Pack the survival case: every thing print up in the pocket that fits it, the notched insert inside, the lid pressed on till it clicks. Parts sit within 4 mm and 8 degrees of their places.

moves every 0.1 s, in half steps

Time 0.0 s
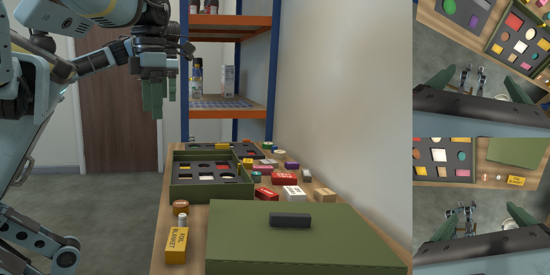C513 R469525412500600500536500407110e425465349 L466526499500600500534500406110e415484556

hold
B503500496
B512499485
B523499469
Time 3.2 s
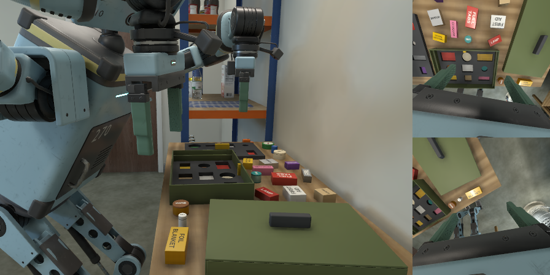C513 R482527359503600506476506403110e409472326 L523526445500600500487500401110e504484519

R485516480510514497500e470540480
R486522481510514497500e472544479
R487524485512512498500e475548481
R489526491514512498500
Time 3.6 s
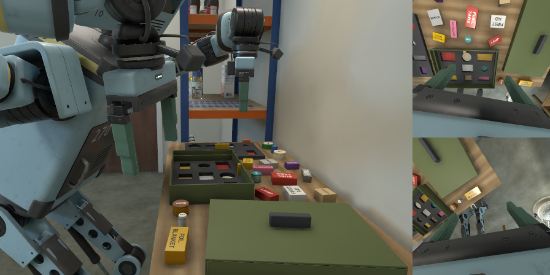C513 R479532355507599514467515407110e403482321 L523526445500600500487500401110e504484519

R491530499515512500500
R494532506515508500500e492558482
R498534513516506499500e498570480
R502536520517504501500e509572482
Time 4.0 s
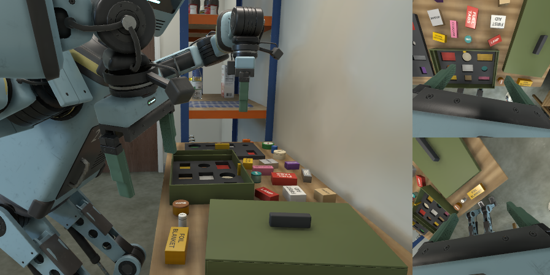C513 R478540357509596527460528413110e401495317 L523526445500600500487500401110e504484519

R505536530515502501500e517566486
R508534539515498501500e524564488
R513530546513494500500e533562492
R515526552511492501500e542562493
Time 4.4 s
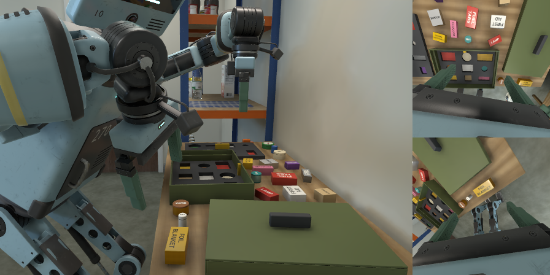C513 R480547366507593537462537415110e406510314 L523526445500600500487500401110e504484519

R515524558511490501500e551558496
R514520563507488502500e554544499
R514516565504486501500e563532505
R514512565503484501500e568522508
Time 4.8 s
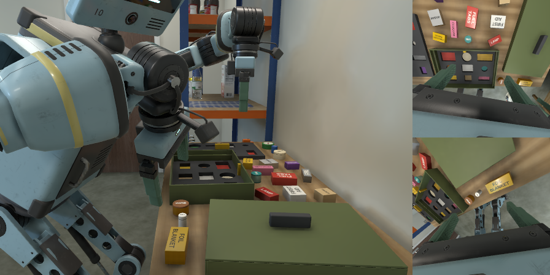C513 R483551380502591542470540414110e418520315 L523526445500600500487500401110e504484519

R511510566498482501500e570516509
R508506565496482499500e569508512
R507506561494482500500e573500519
R505506555491482499500e569492520
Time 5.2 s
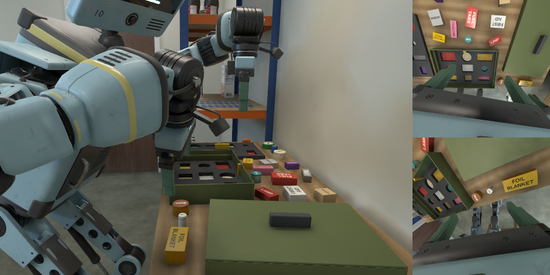C513 R485553393497592539480537409110e435522318 L523526445500600500487500401110e504484519

R501504550489482497500e563482520
R499504542486484496500e560480523
R497504537484486497500e556474524
R498504532484486497500e552468525
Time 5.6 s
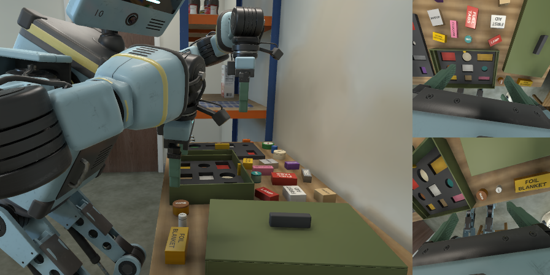C513 R485554404495596526494526404110e448518323 L523526445500600500487500401110e504484519

R498502526484488497500e546462525
R498504520482488497500e541464523
R499504515484490495500e535468523
R497504511484492495500e530468520
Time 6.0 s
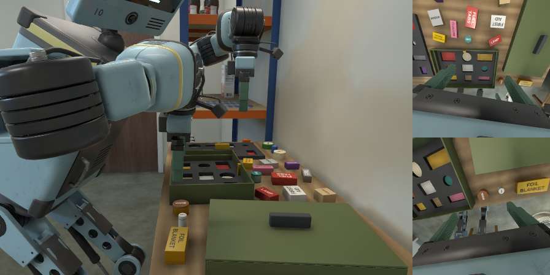C513 R484555408496599513503513401110e457510328 L523526445500600500487500401110e504484519

R498502507486494496500e526466521
R499500504486494496500
R501500502488494495500e516474516
R501502502491496497500
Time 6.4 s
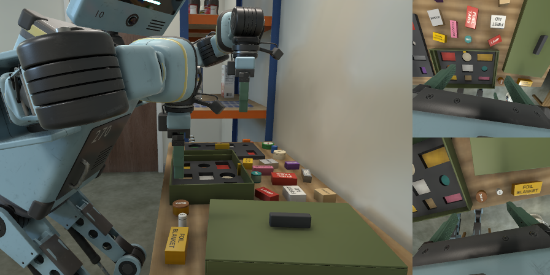C513 R484555409499600503508503400110e462503333 L523526445500600500487500401110e504485518

R500500500493498498500
R500502500496498499500e507490508
Re501488504
hold
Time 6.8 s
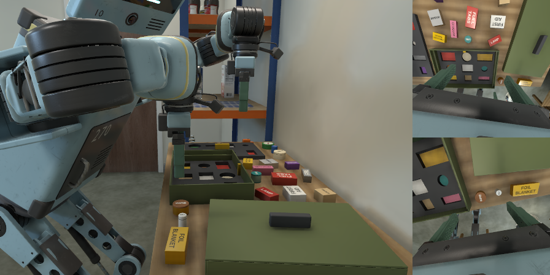C513 R484555409500600500509500400110e464501334 L523526444500600500487500401110e504484519

hold
R500498500
hold
R500500500500500500460 L500504500
R499498496500496500460 L503520503
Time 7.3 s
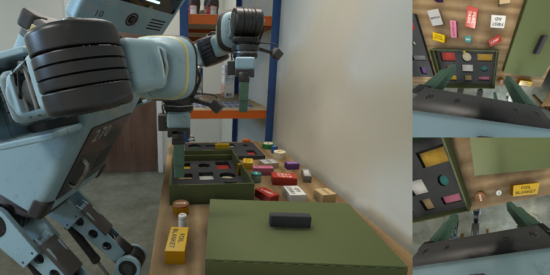C513 R484555409500600500509500400110e464501334 L523527444500600500487500401110e504484519

R501498489500488500460 L507538510
R501500477500472500460 L516552522500498500500
R500500462500456500464 L527560538500494500500
R502500449499442498500 L539562550500492500500
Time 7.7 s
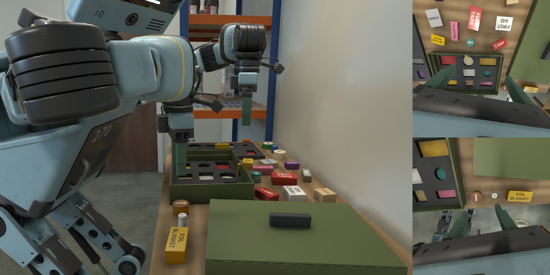C513 R484555404500600500529500404053e459502330 L526537449500600500489500401110e506491524

R503500438499430498500 L547564563500492500500e506532553
R502504434500424500500 L549566568500492500500e503532556
R502510434500424500500 L550564570500492500460e502534552
R502526434499424498500 L549564566500492500460e500534546
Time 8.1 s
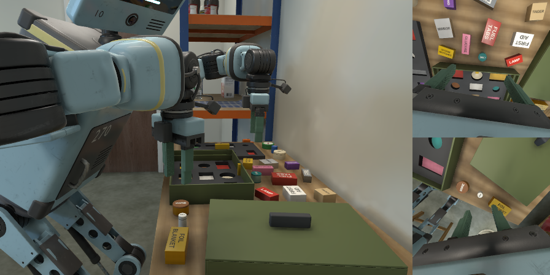C513 R485556390500600501575500434046e446507322 L537552464500600500495500400106e507498536

R502540434497424499500 L547566563500492500460e501534542
R501548439497428499500 L537564551500494500460
R502550447499434498500 L527562538500496500460
R502550460500452500500 L516560522500496500473
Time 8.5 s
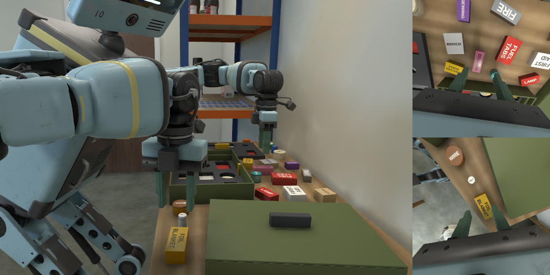C513 R485565377500600500597500476046e434513317 L545564475500600500500500400056e507506543

R502546472500470500500e477508493 L507552510
R500530487500484500500 L503534503
R501514497 L500518500
hold
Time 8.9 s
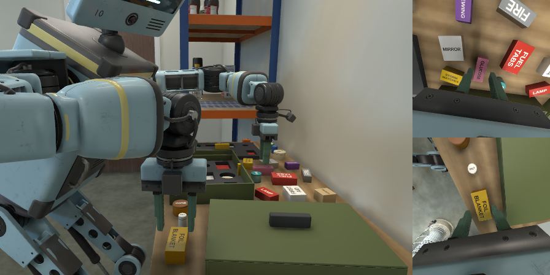C513 R485573372500600500600500497046e432514317 L546574477500600499501499400036e507510543

hold
hold
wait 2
R502506499 L499512503502502499500
R502512499 L497524503
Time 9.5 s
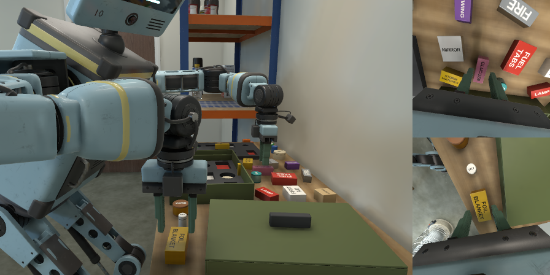C513 R486574372500600500600500497046e432514317 L546576477500600500500500400036e507511543

R502520499 L496530501
R502528499497498499500 L498530501
R500528500 L498520501
R501524502500500500500 L500510500500500500487
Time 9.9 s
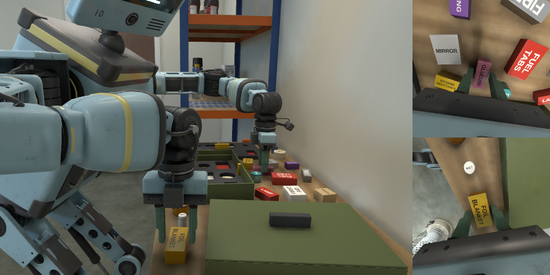C513 R486579372500600499600500498046e433516317 L545581477500600500500500400036e507514543

R500514500
R500506500
R500504500
R500502500
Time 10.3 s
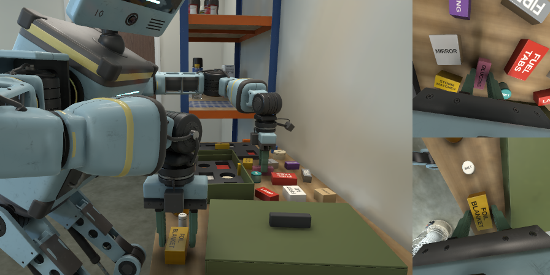C513 R486582372500600499600500497046e433517317 L545581477500600500500500400025e507514543

hold
R500500500500500500487
hold
hold
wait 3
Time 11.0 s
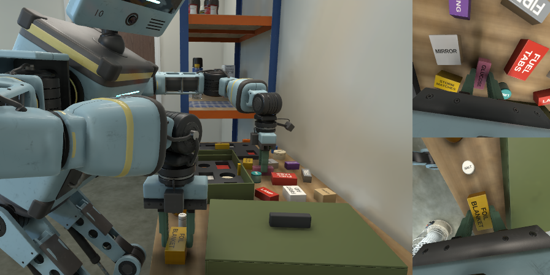C513 R486582372500600499600500497036e433517317 L545581477500600500500500400025e507514543

L500492500
L498480501
L497464499e499476503
L495452497500504500500e499472503
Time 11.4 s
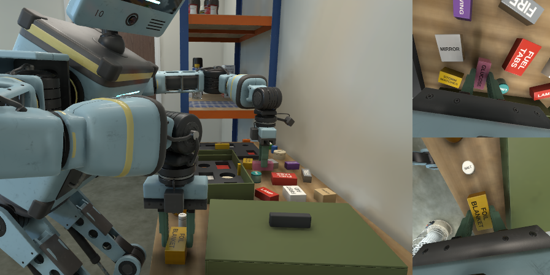C513 R486582372500600499600500498036e433517317 L545576477500600500500500400025e507511543

L484444488500512500500e498472501
L470446478500522500500e497472499
L449458466500536500500e499474492
L431472455500548500500
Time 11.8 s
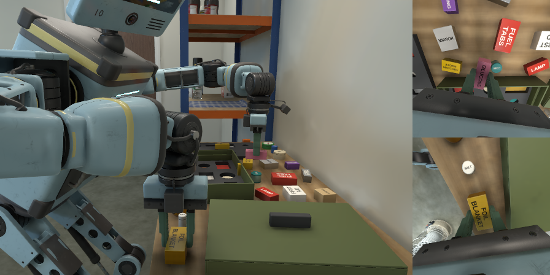C513 R486581372500600499600500497036e433517317 L536565471501600500478500402025e507505543

L422486447500556500500
L417498443500558500500
L414500441501560502500
L417500443501560502500e506492454
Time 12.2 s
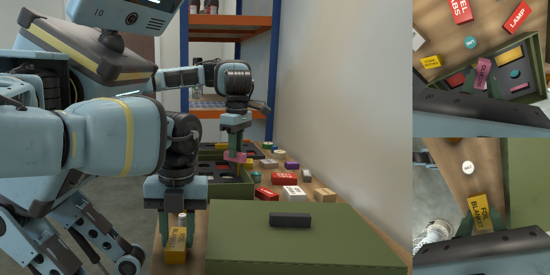C513 R486582372500600499600500497036e433516317 L518564458501600500438500422025e508505536

L417500443500560500500
L417500445500560500500
L417502445501558502500
L417508445501558502500
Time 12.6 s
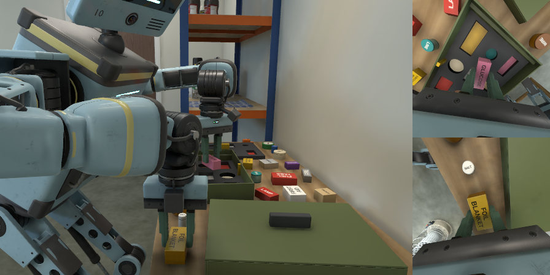C513 R486582372500600499600500498036e433517317 L502564447501600500412500453025e509504524

L422522447500554500500e498506435
L430534453500548500500
L449540466500536500500
L468542479500522500500
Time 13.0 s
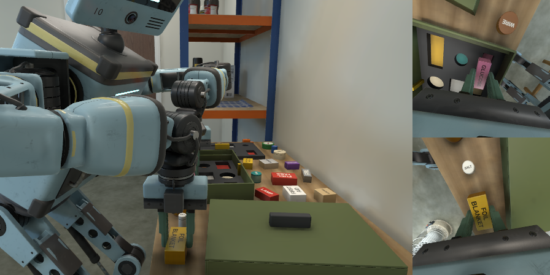C513 R486582372500600499600500497036e433516317 L486572437501600500401501489025e508507511

L486530490500510500500
L497514497498504501500
L500506500
hold
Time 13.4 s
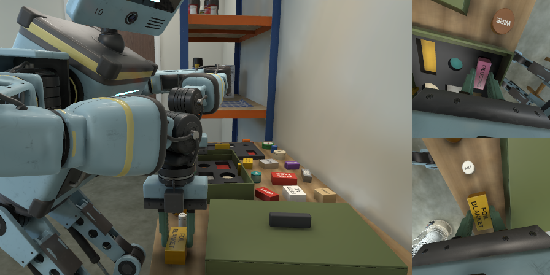C513 R486582372500600499600500498036e433516317 L485575436501600499400501493025e508510509

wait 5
L500502500
L500504500502498499500
L500510500
L500514500
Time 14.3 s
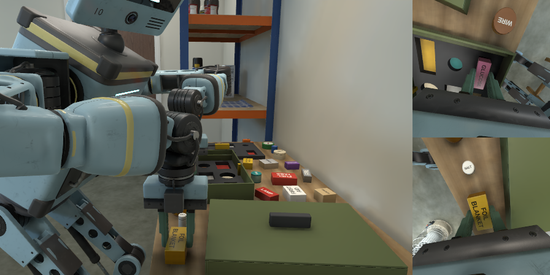C513 R486582372500600499600500498036e433516317 L485576436501600500400501491025e508510509

L498516501
L500514500
L500512500
L500508500
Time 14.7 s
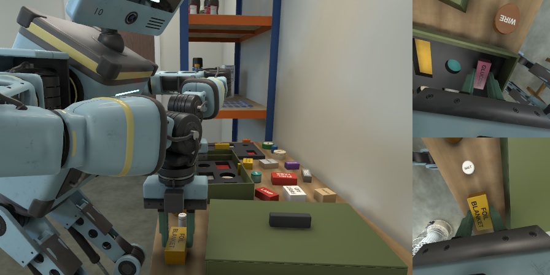C513 R486582372500600499600500498036e433516317 L485580436501600500400501491025e508512508

hold
hold
hold
R500490500 L500502500500500500504
R501478504 L500500500
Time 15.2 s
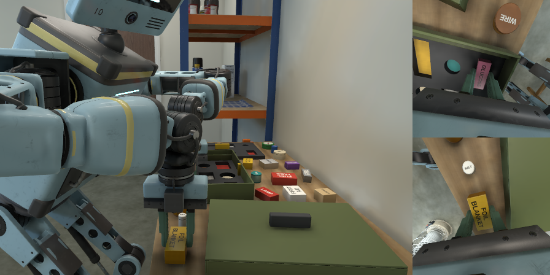C513 R486581372500600499600500498036e433516317 L485580436501600500400501491029e508513508

R506464513 L500492500
R515452527500498500500 L501480502
R527444550 L507466510500502500500
R535446571500496500500 L519452521500504500500
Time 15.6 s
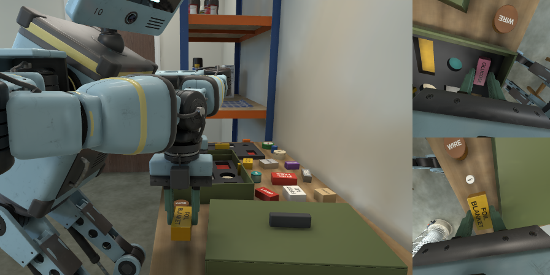C513 R489571379500600499600500498036e440513319 L485576437501600500400501492029e508510510

R542460585e596480545 L536452541501504502500e505470549
R546476590500496500500e599478554 L550464557501506502500e504472572
R546486592500494500500 L559480567498508501500
R546494592500494500500 L566492573500510500515
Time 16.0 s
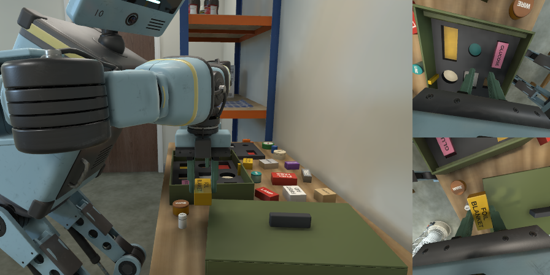C513 R499564399501600499600499502036e461509331 L496568448500600500400500497029e509505524

R546502592501496502500 L567500577500510500500
R548502592500496500500 L567500577500510500500
R546500592500496500500e569494583 L567500577500510500500
R546500592502496499500e561494585 L567500577500510500500
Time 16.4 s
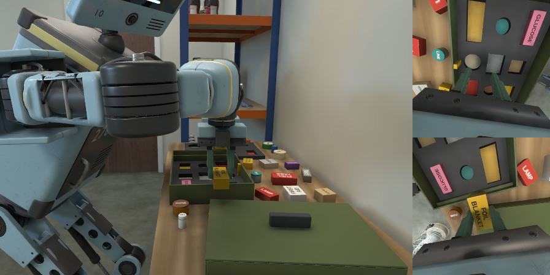C513 R508565417500600499600500505036e479509349 L509568463500600500400500504044e507507543

R544500585501496497500e548496579 L567500577500510500500e481498565
R539506576501496497500e541504575 L567500577500508500500
R528518554500496500500e528512556 L566498575500508500500
R517532532e514514531 L563502572502510499500
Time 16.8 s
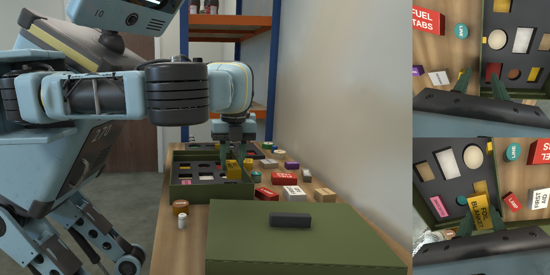C513 R517566436500600499600500508036e488510365 L525568483500600500401500512044e502508557

R509540514 L555506560502508499500
R504542505 L542516547500506500500
R500534500 L527532531500504500500
R500514500 L513534515
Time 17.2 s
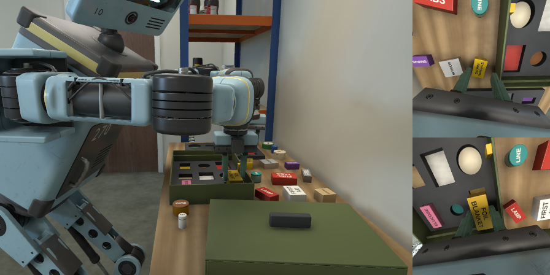C513 R519575438500600499600500509036e489514367 L535572494500600500401500517044e499510562

R499504498 L504526505
R499502498 L500516500
hold
L500502500
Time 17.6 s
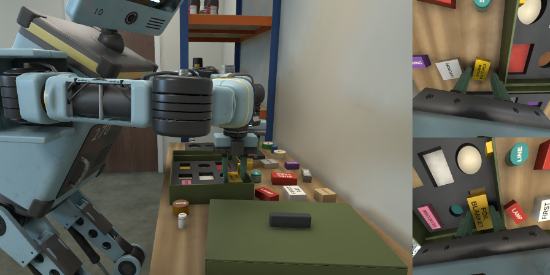C513 R519576438500600499600500509036e489514367 L535576495500600500401500517044e499512562

hold
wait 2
R499500503502500499500 L502510499
R500500506501500497500 L502520499
R500502506 L500524500
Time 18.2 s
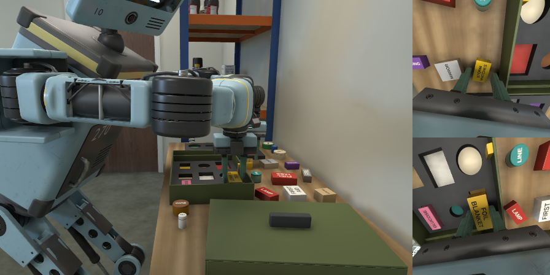C513 R518576438501600500600499509036e489514367 L536578494500600500401500517044e500513562

R499504504 L500524500499500498500
R501508502 L502516499
R500510500 L500508500500500500487
R500512500
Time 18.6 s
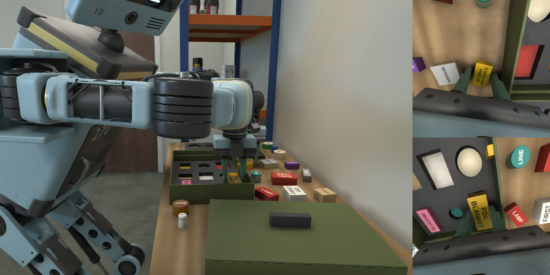C513 R518577439501600499600499509036e489515368 L536581494501600500401501517037e500515562

R500514500
R500512500
R500510500
hold
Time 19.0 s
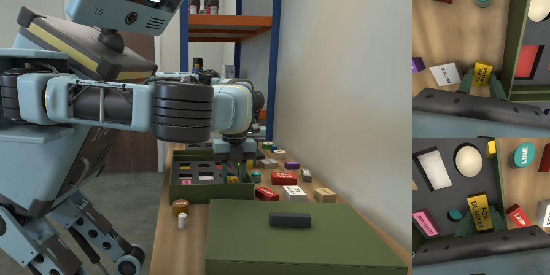C513 R518580439501600500600499509036e489517368 L536581494501600500401501517033e500515562

R500502500
hold
hold
R500500500500500500504 L500492500
L500480500
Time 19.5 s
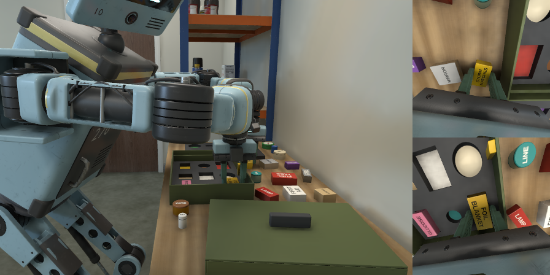C513 R518580439501600499600499509039e489517368 L536581494501600500401501517033e500515562

R500492500 L500462500
R500480500 L500450500
R502462499 L496446499e499472503
R504450499e499470498 L487448498e499470504
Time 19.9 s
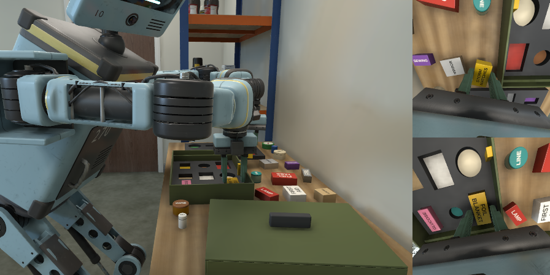C513 R519575439501600500600499509040e489515368 L535570494501600500401501517033e499510563

R517452494 L467456494500496500500e494478508
R537462492 L446470490500492500500e491480511
R561482489 L422490487501490502500
R587492483500502500515 L410496483500488500500
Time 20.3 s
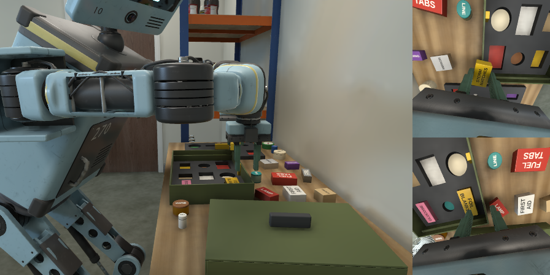C513 R529567437501600500600499508040e489509369 L521564492501600500401501511033e497505565

R596506480 L400506484501486502500
R603500480499502498500 L400500482500486500500e499492503
R599506481499502498500 L397502481500488500500e504492492
R589514482 L397508481501488502500e508496485
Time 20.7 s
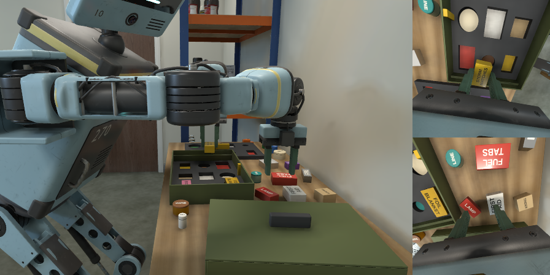C513 R551568432500600500600500507055e492512379 L498565488501600500400501501033e497505565

R567526485499502498500 L406522482501488502500e514502477
R545536490 L417536485501488502500
R523532495 L438542489501492502500
R508518499 L460542492500494500500
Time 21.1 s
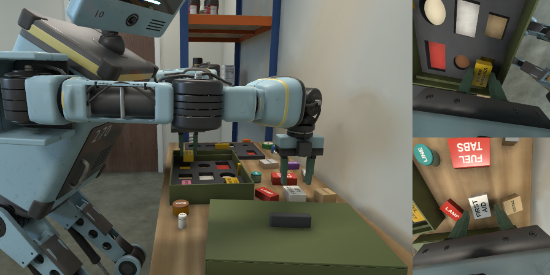C513 R559574430500600499600500506055e494516388 L482573485501600500400501493033e501507559

L480530496
R500502500 L493516498
L500508500
hold
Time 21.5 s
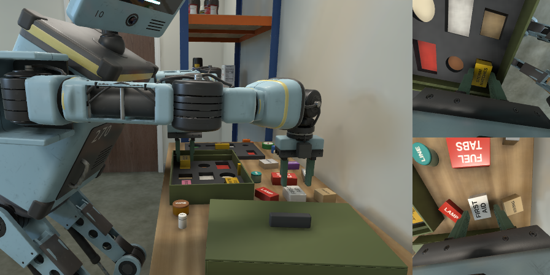C513 R559575430501600499600499506055e494516388 L481576484501600500400501492033e502511558

hold
hold
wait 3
R498510501 L500502500
R497520499 L500504500
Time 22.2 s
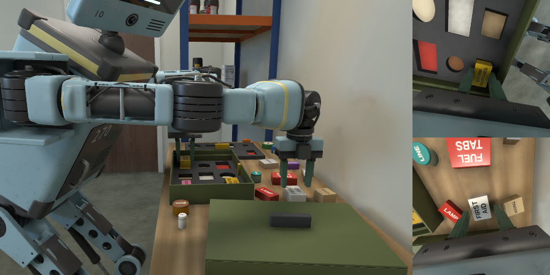C513 R558577430501600499600499506055e494517388 L481576484501600500400501492033e502511558

R497526499501500502500 L500508500
R498526501e499506504 L500512500
R498520501 L500514500
R500508500500500500487 L498514501
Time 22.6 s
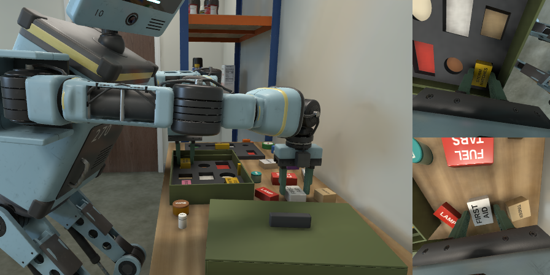C513 R558581430500600499600500506054e494519388 L481579484500600500400501492033e502512558

L498512501
L500508500
hold
hold
hold
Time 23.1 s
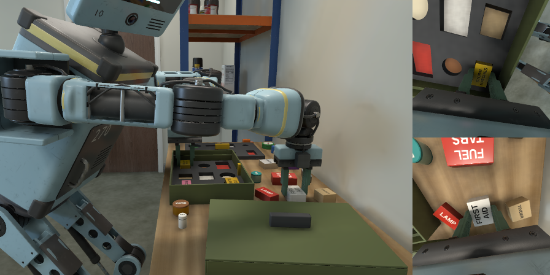C513 R558581430500600499600500506044e494519389 L481580484501600500400501492033e502513558

R500492500 L500500500500500500504
R498482501
R489468506 L500492500
R475456512 L504480499500498500500
